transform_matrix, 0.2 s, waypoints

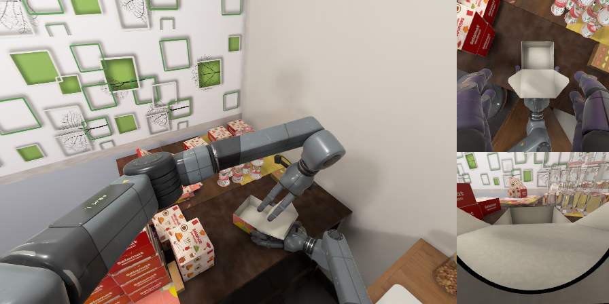R 693 7 38, 40 91 -14, 91 -40 0, 151, tips 22 -87 177, 22 86 176, -22 87 177, -22 -87 176. L 656 -22 254, 14 31 -94, 91 -40 1, 151, tips 22 88 176, 22 -88 176, -22 -87 176, -22 88 176. Camera 135 23 821, 77 21 -60, 26 -97 0
right matrix: 0.056 0.914 0.401 0.693 0.130 -0.405 0.905 0.007 0.990 0.001 -0.142 0.038; gripper: 0.151; thumb: 0.022 -0.087 0.177; index: 0.022 0.086 0.176; middle: -0.022 0.087 0.177; ring: -0.022 -0.087 0.176
left matrix: 0.378 0.914 0.145 0.656 0.860 -0.405 0.312 -0.022 0.344 0.007 -0.939 0.254; gripper: 0.151; thumb: 0.022 0.088 0.176; index: 0.022 -0.088 0.176; middle: -0.022 -0.087 0.176; ring: -0.022 0.088 0.176

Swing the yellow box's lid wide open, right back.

right matrix: 0.088 0.936 0.341 0.666 0.244 -0.352 0.904 -0.051 0.966 0.004 -0.259 0.044; index: 0.022 0.086 0.177; middle: -0.022 0.087 0.176; ring: -0.022 -0.086 0.177
left matrix: 0.384 0.912 0.143 0.644 0.857 -0.410 0.313 -0.008 0.344 0.003 -0.939 0.290; index: 0.022 -0.087 0.176; middle: -0.022 -0.088 0.176
